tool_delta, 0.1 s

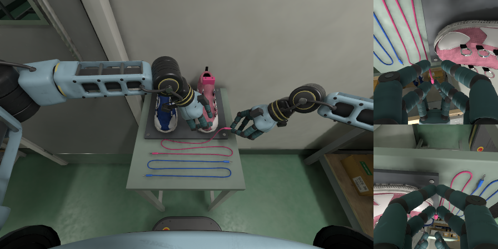R 181 472 300, -54 84 11, -2 12 -99, 0, tips 19 -6 131, 19 7 131, -19 8 131, -19 -8 131. L 59 427 308, 47 88 9, 7 -14 99, 14, tips 19 15 131, 19 -15 131, -19 -15 131, -19 15 131. Base. Head 0 55. Camera 1370, 0 83 56, 100 0 0

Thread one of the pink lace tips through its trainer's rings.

R459476498509488497500t500502499i500496498m500495498r500505498 L493513487496478504500t500500500i500500500m500500500r500499500 B500500500
